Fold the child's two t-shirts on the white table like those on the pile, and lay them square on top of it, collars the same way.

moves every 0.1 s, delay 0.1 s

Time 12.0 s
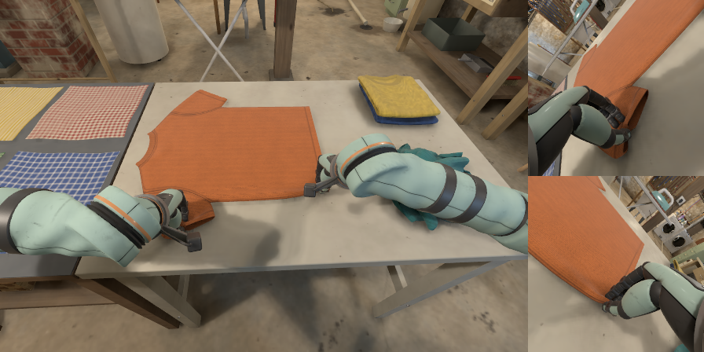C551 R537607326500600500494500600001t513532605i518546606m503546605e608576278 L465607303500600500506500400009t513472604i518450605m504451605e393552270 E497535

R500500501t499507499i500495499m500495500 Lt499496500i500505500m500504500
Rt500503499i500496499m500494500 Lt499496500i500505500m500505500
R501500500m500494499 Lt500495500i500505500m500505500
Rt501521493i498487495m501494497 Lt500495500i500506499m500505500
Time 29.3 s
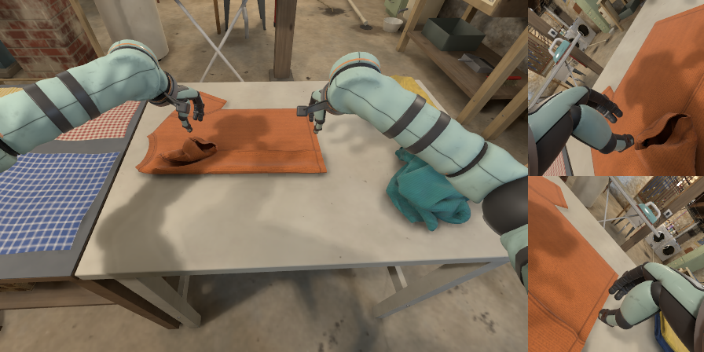C551 R535594363500600509494491599026t513520604i518559605m504559606e593569289 L463596362500600501463501407030t512482604i518439605m504439605e408554281 E497535

L502510487499511500500
L501513491499508500500
L500514495
L500513497500501500500
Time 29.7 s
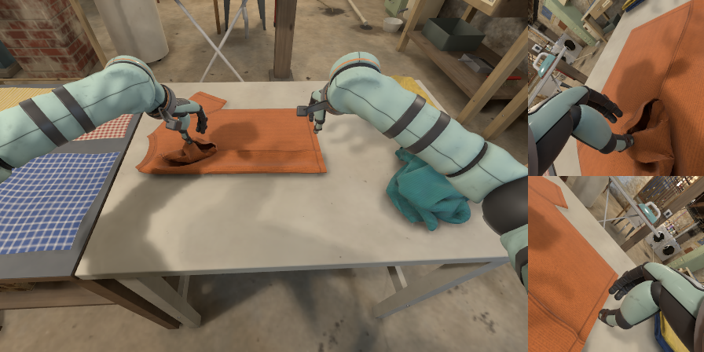C551 R535594363500600509494491599026t513520604i518559605m504559606e593569289 L463602358500600500452500412030t512482604i518439605m504439605e406558279 E497535

L500507499
hold
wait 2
Lt500495500i500504500m500504500
hold
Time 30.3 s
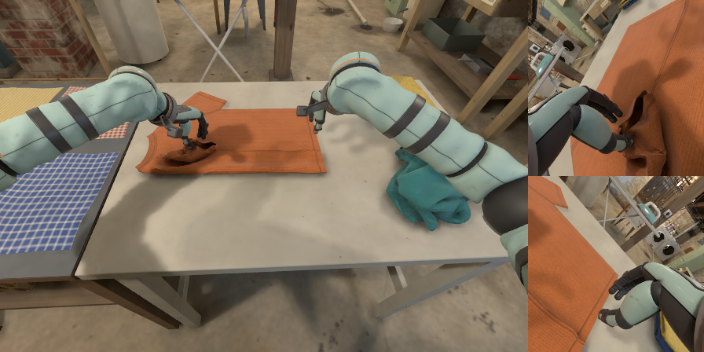C551 R535594363500600509494491599026t513520604i518559605m504559606e593569289 L463604358500600500452500412029t512482604i518440605m504440605e406559279 E497535

Lt500495500i500504500m500504500
Lt500495500i500505500m500504500
Lm500504500
Lt500496500i500505500m500505500
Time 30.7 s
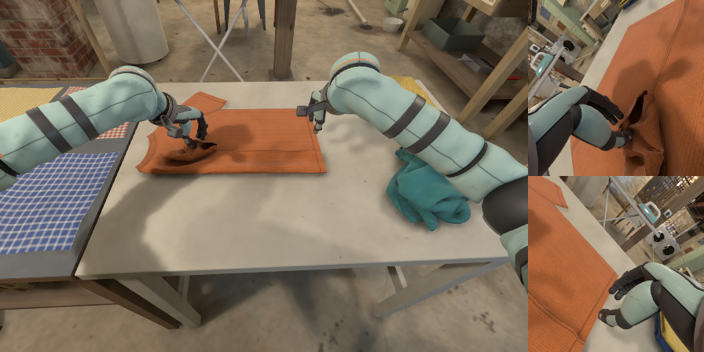C551 R535594363500600509494491599026t513520604i518559605m504559606e593569289 L463604358500600500452500412018t513475605i518445605m504445605e406559279 E497535

Lt500496500i500505500m500505500
Lt500496500i500505500m500505500
Lt500495500i500505500m500505500
Lt500495500i500505500m500505500
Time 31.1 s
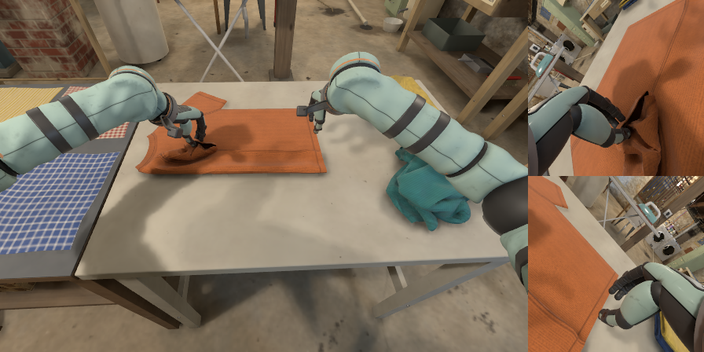C551 R535594363500600509494491599026t513520604i518559605m504559606e593569289 L463604358500600500452500412007t513471605i518451605m504451605e406559279 E497535

Lt500495500i500505500m500505500
Lt500495500i500506500m500505500
Lt500494500i500506499m500505500
Lt500493499i500506498m500506499
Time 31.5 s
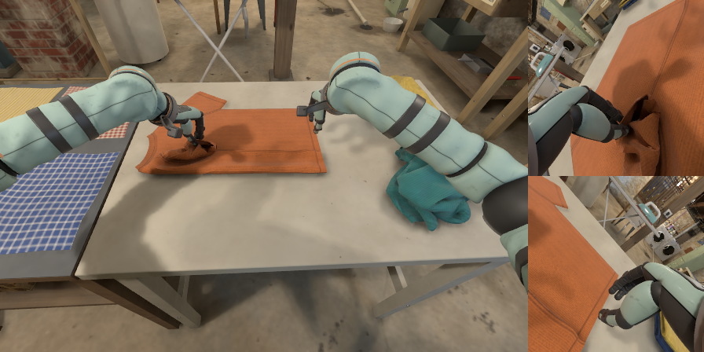C551 R535594363500600509494491599026t513520604i518559605m504559606e593569289 L463604358500600500452500412000t513467605i518456606m504456606e406559279 E497535

Lt500494499i500503499m500503499
Lt501490497i499506498m500503498
Lt501486495i499508497m500505497
Lt501484494i499510496
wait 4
